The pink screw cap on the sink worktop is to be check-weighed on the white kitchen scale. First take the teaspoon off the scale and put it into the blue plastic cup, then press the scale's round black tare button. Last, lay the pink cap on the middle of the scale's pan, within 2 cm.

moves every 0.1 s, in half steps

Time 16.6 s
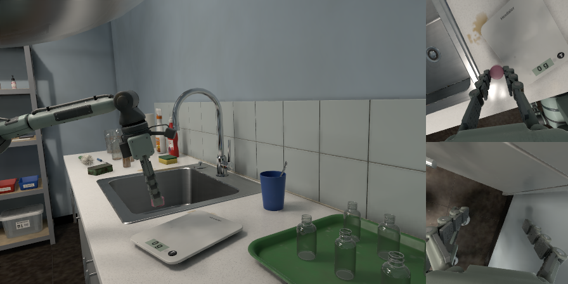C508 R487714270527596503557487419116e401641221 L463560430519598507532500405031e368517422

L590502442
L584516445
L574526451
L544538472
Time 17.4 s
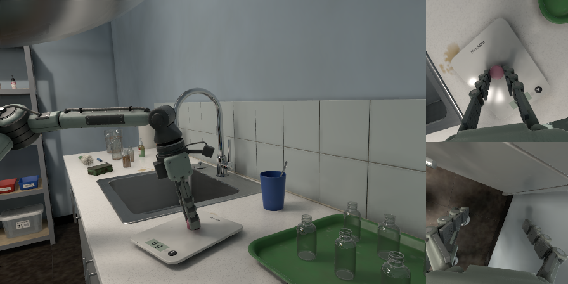C508 R487714270527596503557487419116e401640221 L484571416520598507532500405031e387513418

hold
hold
hold
hold
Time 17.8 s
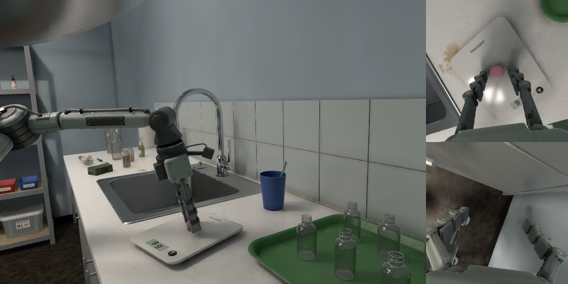C508 R487714270527596503557487419116e401640221 L484571416520598507532500405050e387513418

hold
hold
L500478500
L497454499
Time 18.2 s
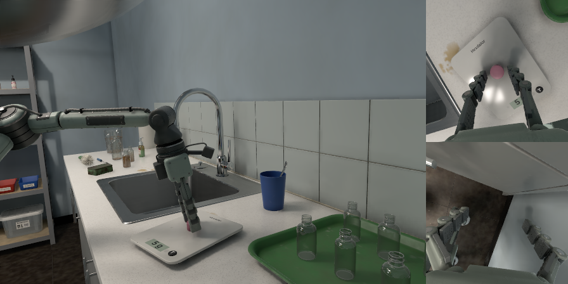C508 R487714270527596503557487419116e401640221 L483569417520598507532500405050e387512418

L490428494
L481412487500500500540
L468408480500500500540
L462416476500500500540
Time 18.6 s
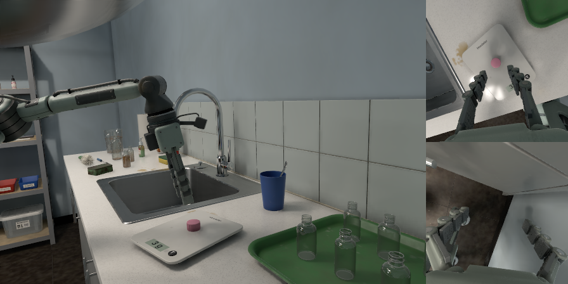C508 R487714270527596503557487419116e401640221 L479551414520598506532500405050e383507414

L468438480500500500540
L480460485500500500540
L490480494500500500540
L497494499501500502540
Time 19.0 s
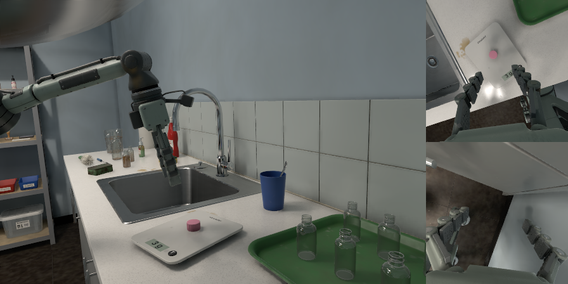C508 R487714270527596503557487419116e401640221 L474541410520598507532500405076e379504412

L500500500499500503540
hold
hold
hold
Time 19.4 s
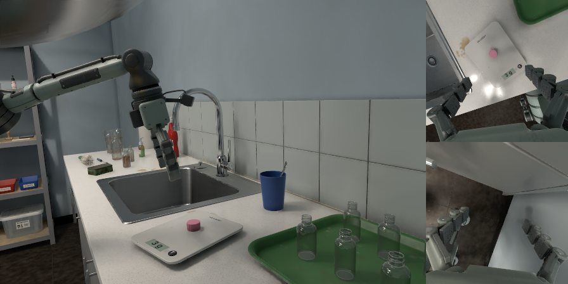C508 R487714270527596503557487419116e401640221 L474541410519598506532500405116e380504412

hold
hold
hold
hold
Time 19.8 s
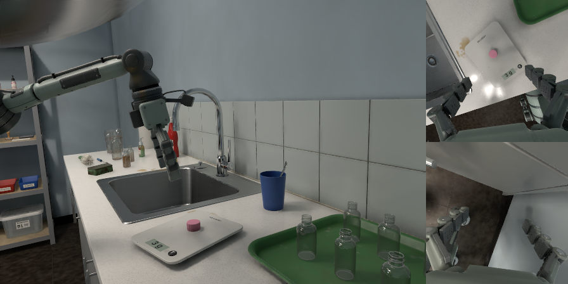C508 R487714270527596503557487419116e401640221 L474541410519598506532500405116e380504412

hold
hold
hold
hold
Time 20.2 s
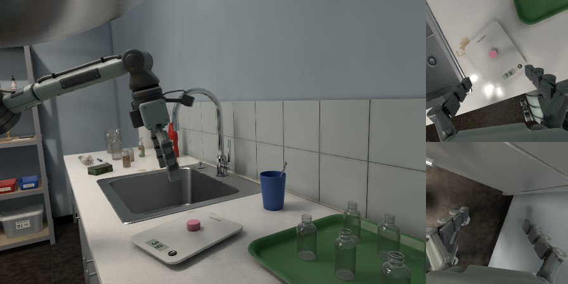C508 R487714270527596503557487419116e401640221 L474541410519598506532500405116e380504412

done
